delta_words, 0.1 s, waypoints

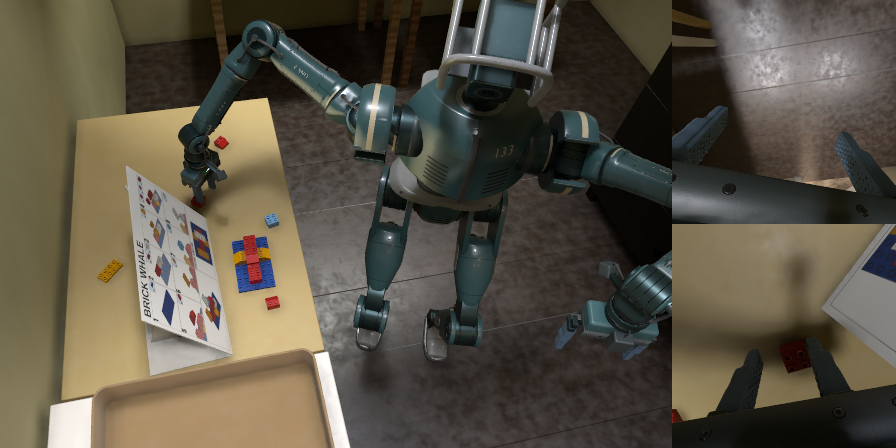R -311 1237 1005, 0 100 0, -46 0 -89, 46. L 506 941 427, 0 100 0, 99 0 -16, 110. Base. Camera 1292, 3 81 59, 100 -4 0

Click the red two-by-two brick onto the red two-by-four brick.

R left 25 down 3 away 9 ccw 7 L right 0 B500501500
